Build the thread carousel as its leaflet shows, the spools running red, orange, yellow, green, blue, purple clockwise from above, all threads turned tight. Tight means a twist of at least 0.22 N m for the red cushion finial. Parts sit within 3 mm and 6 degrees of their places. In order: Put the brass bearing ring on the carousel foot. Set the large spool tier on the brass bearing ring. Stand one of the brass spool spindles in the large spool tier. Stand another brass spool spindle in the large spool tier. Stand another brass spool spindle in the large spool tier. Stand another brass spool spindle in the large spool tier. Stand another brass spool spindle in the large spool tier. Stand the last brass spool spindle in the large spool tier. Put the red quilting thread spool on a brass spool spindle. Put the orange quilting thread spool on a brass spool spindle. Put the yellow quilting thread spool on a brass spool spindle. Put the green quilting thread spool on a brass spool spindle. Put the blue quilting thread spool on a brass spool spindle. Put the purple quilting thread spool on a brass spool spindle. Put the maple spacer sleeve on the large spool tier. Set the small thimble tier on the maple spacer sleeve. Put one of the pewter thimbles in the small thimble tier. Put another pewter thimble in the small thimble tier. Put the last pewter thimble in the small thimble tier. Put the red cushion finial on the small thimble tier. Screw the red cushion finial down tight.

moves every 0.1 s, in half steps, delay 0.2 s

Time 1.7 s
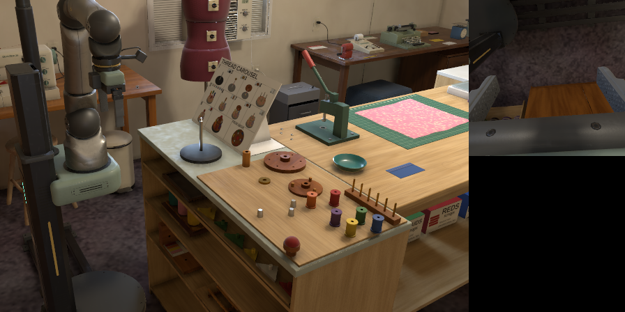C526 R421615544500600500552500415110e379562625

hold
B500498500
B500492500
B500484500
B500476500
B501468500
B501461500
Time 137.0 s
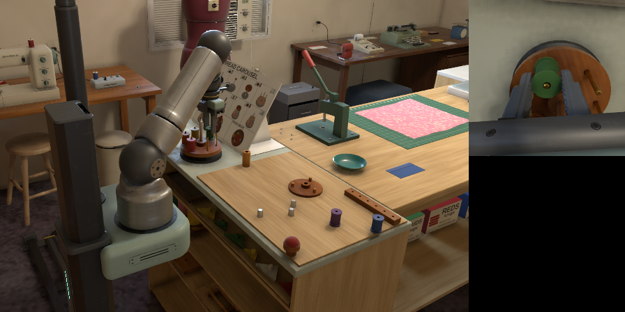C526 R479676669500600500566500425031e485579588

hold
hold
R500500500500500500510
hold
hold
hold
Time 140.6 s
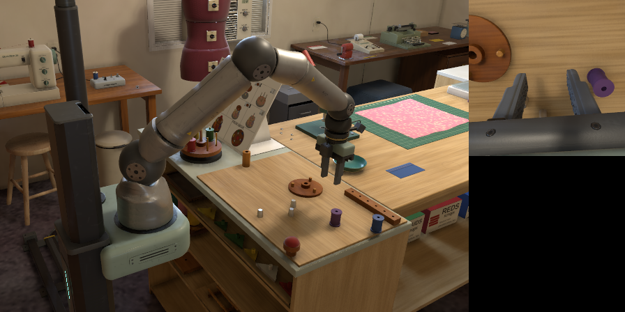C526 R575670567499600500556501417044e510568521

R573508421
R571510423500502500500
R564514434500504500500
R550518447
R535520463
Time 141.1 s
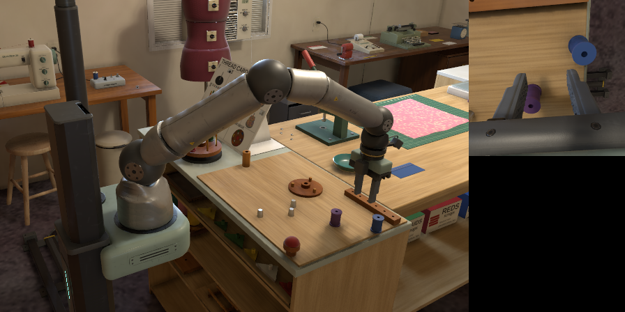C526 R597673543499600500553501415044e520581512

R521520480499502497500
R510518492
R502512497
R501506498
hold
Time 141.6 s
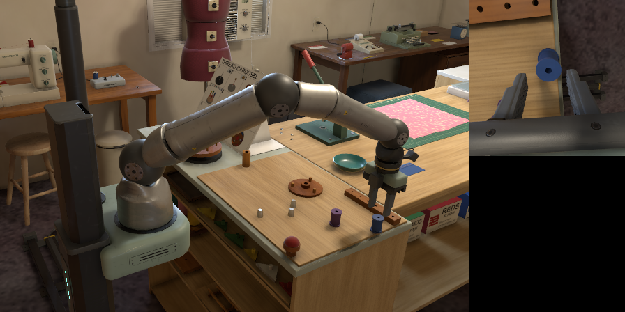C526 R602678538500600500552500415044e523586510

hold
R500518500
R500534500
R502536501
R502524501
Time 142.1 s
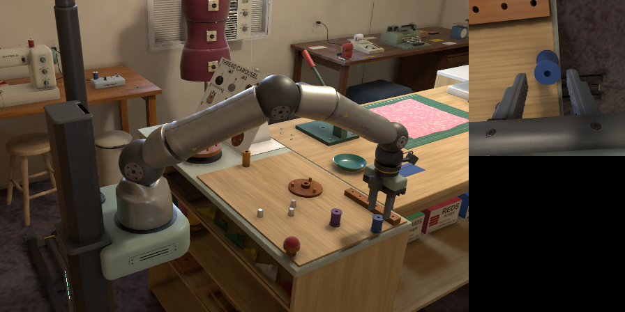C526 R602681538500600500552500415044e523586510

R500516500
R500508500
hold
R500500500500500500460
R501500498500500500460
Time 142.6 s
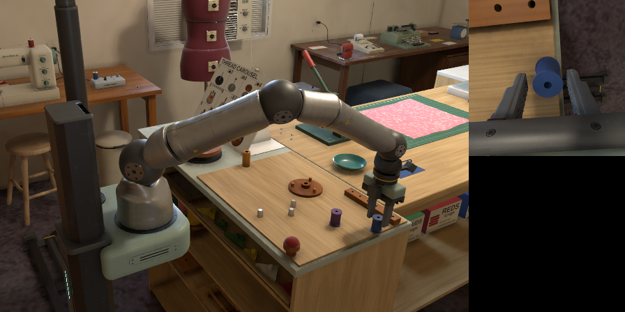C526 R603686538500600500552500415044e525589510

R500500500500500500470
R500500500
hold
hold
R494482506
R485464514e485478497
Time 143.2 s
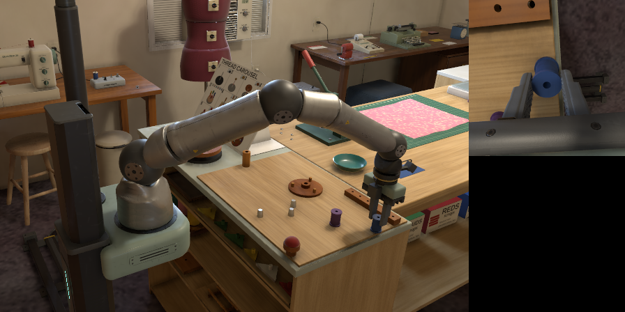C526 R603686538500600500552500415030e525589510

R465456537
R444462558
R431468574
R427474576
R425478579
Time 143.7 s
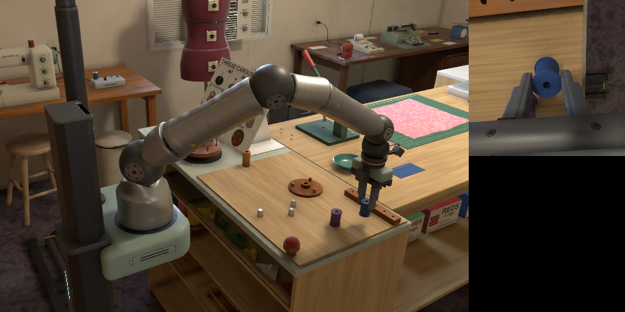C526 R593676548501600500552500415030e520581512

R424480581
R425482579e471466529
R426482578e472470527
R426482578
R425482579
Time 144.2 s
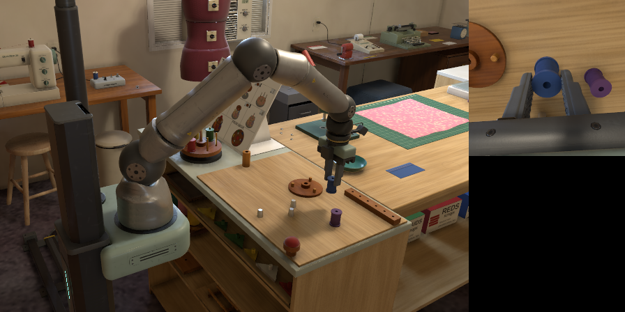C526 R573671569501600500552500415030e510568521

R426482578
R425482579
R425482579
R425482579e479488532
R425482579
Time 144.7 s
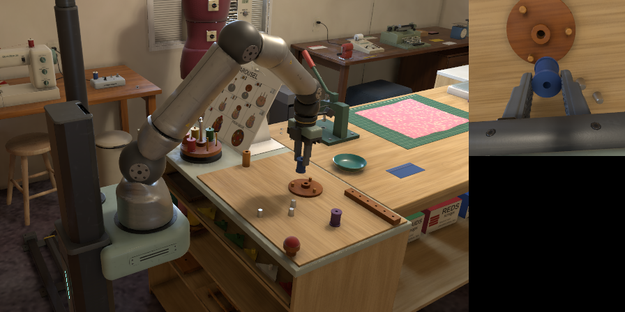C526 R552666591500600500552500415030e501561532

R426482578
R426482578
R426482578
R426480578
R425480579
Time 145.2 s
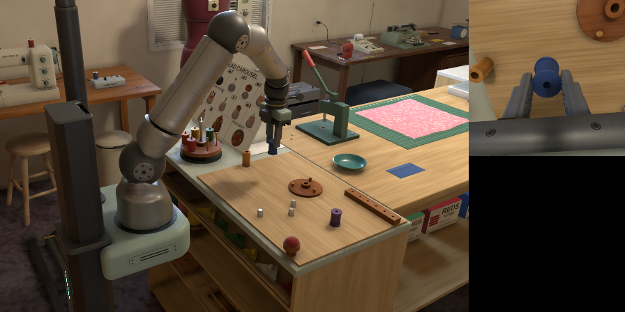C526 R531661613500600500552500415030e495558542

R425482579e489506541
R425484579
R426482578
R425482579
R426484578
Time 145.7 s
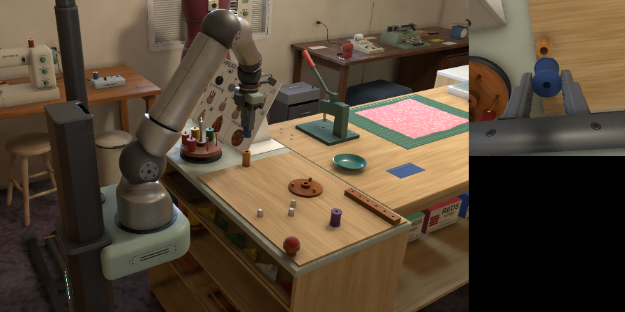C526 R508655637500600500552500415030e489559557

R431488574
R441492562
R453494548
R466500533e498514525
R477504523
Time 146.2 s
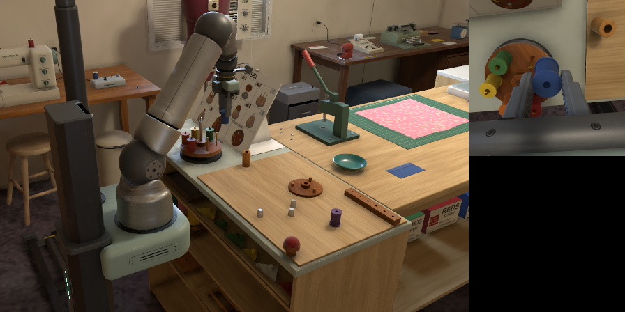C526 R492652654500600500552500415030e485563568

R491506513
R498506503
R500504500
hold
hold
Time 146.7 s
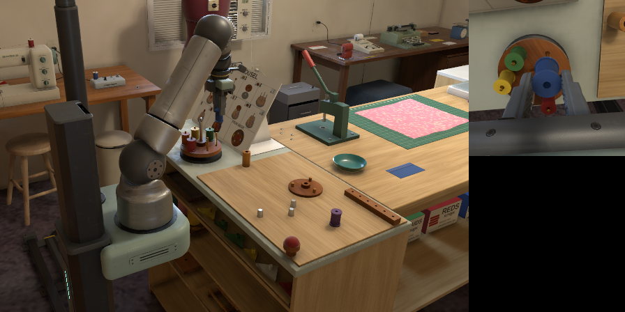C526 R488653658500600500552500415030e485565573

hold
R492516494
R485532490
R488536492
R495532497
R498532499
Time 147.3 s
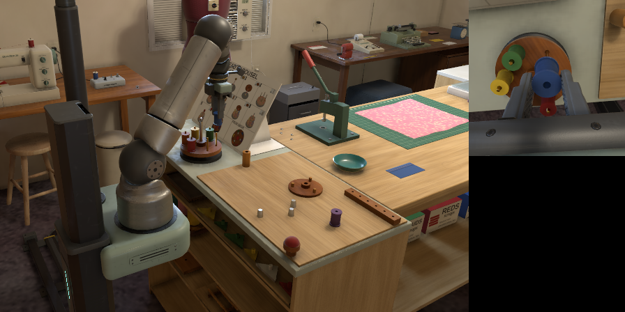C526 R486658657500600500552500415030e485566573

R500532500
R501536498
R500540500
R498546499
R498550499
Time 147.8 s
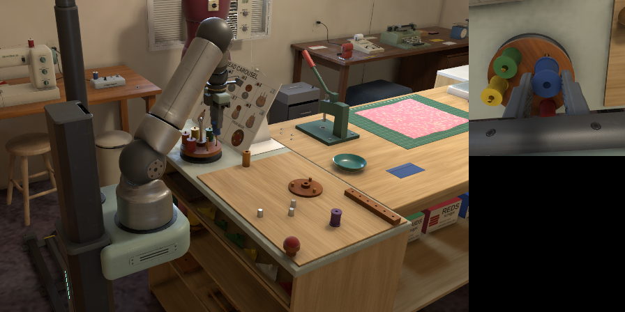C526 R486666657500600500552500415030e486568575

R500538500
R500520500
R500508500
hold
hold
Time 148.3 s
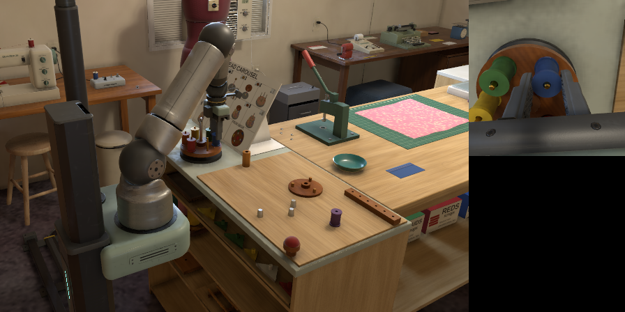C526 R485677657500600500552500415030e487572579

hold
R500500500500500500511
hold
hold
hold
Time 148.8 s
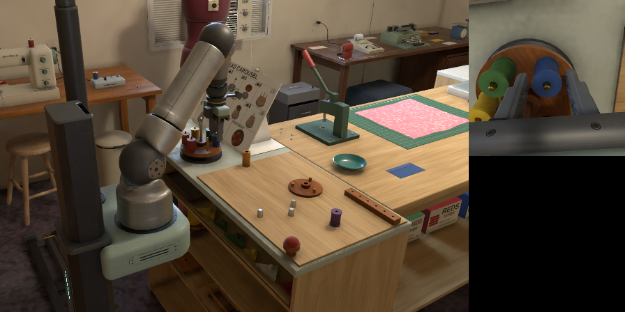C526 R485677657500600500552500415041e487572579

R500488500
R500466500e503490485
R507454493e501482477
R516458480e500478471
R530468462500500500503
R550482437
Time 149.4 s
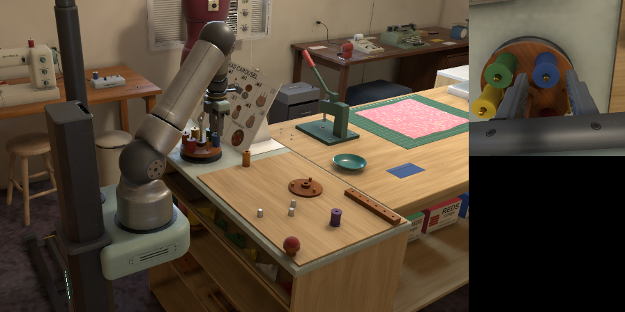C526 R486671656500600500552500415041e487569576

R563494422
R566502417
R567504415
R568504413e515482438
R568504413
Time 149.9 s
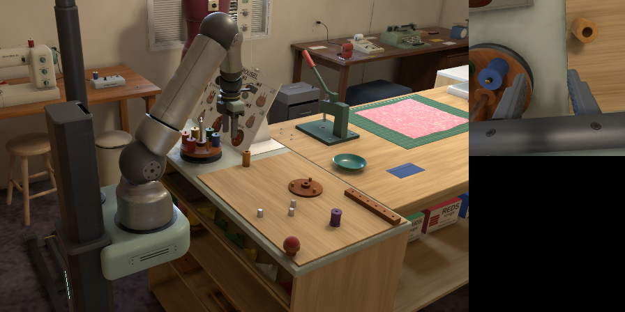C526 R499667639500600500552500415044e489562562

R568504413
R566504417
R569506416
R568506413
R568504413e513498448
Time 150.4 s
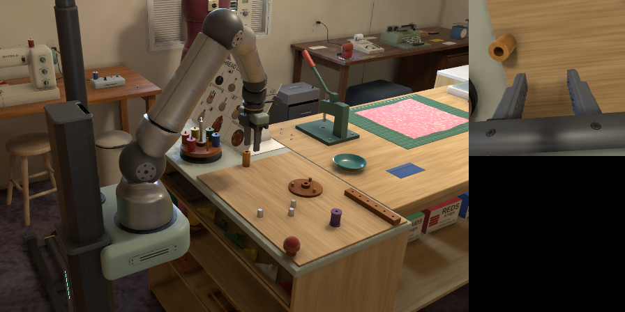C526 R520668613500600500552500415044e492557543

R567504415
R569506416
R567504415
R567504415
R568504413
